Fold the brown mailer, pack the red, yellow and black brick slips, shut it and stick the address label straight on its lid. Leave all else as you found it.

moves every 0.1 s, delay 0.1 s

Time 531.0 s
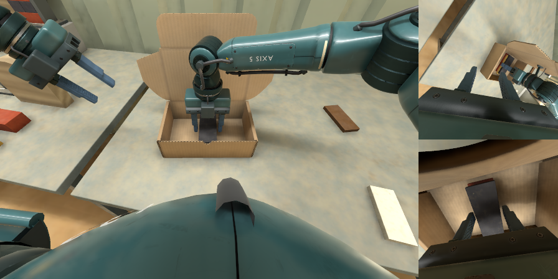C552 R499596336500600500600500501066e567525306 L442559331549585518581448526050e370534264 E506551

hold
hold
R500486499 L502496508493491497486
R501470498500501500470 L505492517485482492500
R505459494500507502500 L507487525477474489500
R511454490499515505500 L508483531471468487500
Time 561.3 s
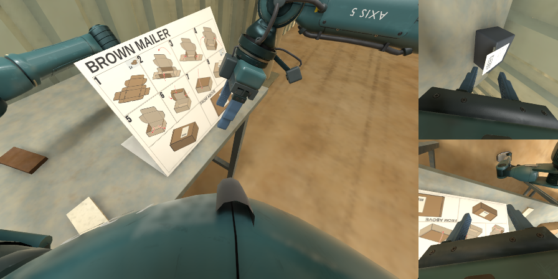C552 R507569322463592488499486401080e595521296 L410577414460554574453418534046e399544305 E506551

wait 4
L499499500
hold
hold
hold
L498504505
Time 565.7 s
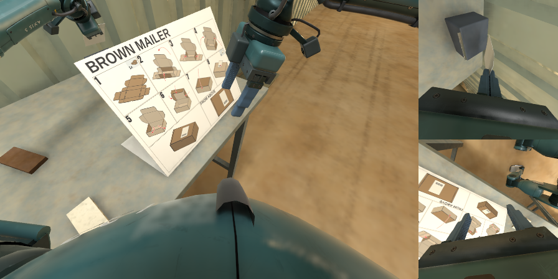C552 R515555326475596507528514405080e597512292 L405551412482557580463421548000e391535298 E506551

R532459516524472483500 L519488448496528499500
R533460518522473481500e507477484 L519488448497530499500
R534461518521473480500e509480483 L519488448499532499500
R535462518521473479500e511485482 L519490446500533498500
R535461518520473477500 L519490445501534498500
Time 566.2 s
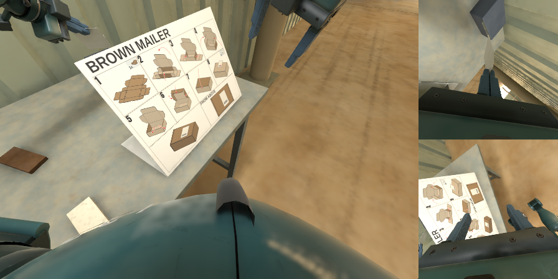C552 R533532336496591541578528445080e602501283 L415545383528560575495423563000e373535274 E506551

R534459515520474476500 L520488444503535498500
R530459512519476476500 L519488446504533497500
R524463507516481479500 L517488456504525497500
R516471503512487484500 L513490468503517497500
R508485502506494491500 L507495483501509498500
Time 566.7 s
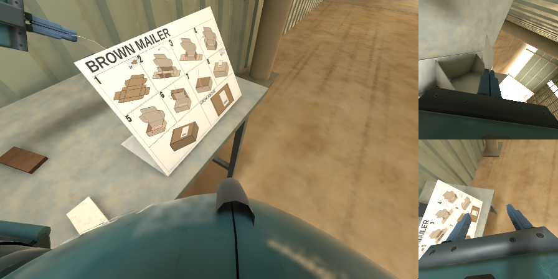C552 R548511341508572569599502487080e608498274 L424539357564553555523418553000e368536259 E506551

R502496501 L502498495
R500500501500500500500
hold
hold
B499500504
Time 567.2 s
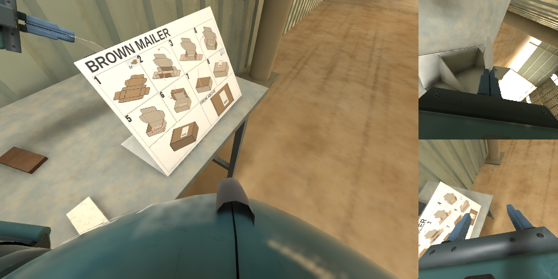C552 R549510341509571570599500488080e608498273 L425539355566553554523418552000e368536258 E506551

B499501510
B499501516
B499501522
B499502529
B499503535
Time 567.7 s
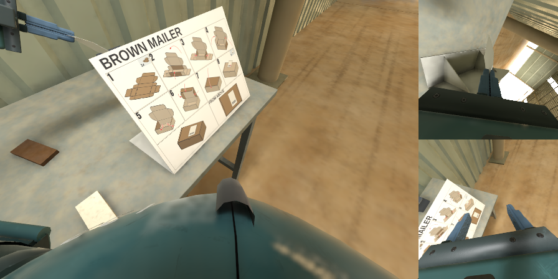C552 R549510341509571570599500488080e608498273 L425539355566553554523418552000e368536258 E506551

B498503541
B498503547
R500500499 B498503552
B497504558
B497504562
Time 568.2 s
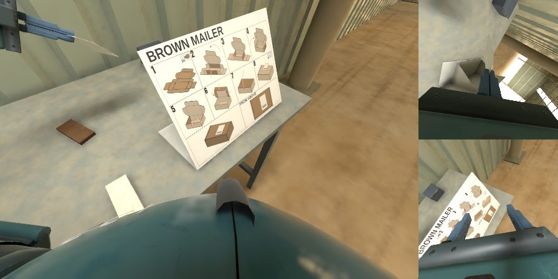C552 R549510341509571570599500488080e608498273 L425539355566553554523418552000e368536258 E506551

B497504566
B497504569
B497505573
B497505576
B496505579
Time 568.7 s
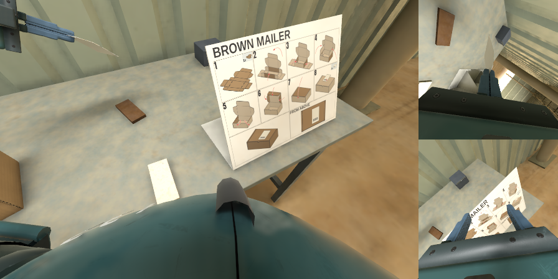C552 R549510341509571570599500488080e608498273 L425539355566553554523418552000e368536258 E506551

B496505580
B496505581
B496505582
B496505582
B496505582
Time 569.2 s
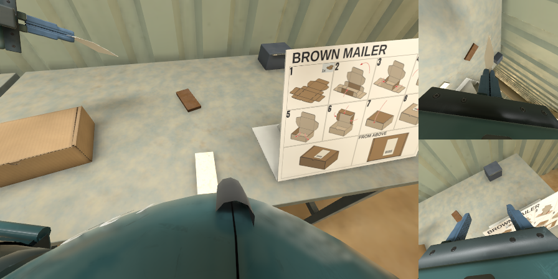C552 R549510341509571570599500488080e608497273 L425539355566553554523418552000e368536258 E506551

B497505581
B497505580
B496505578
B496505575
B497505572
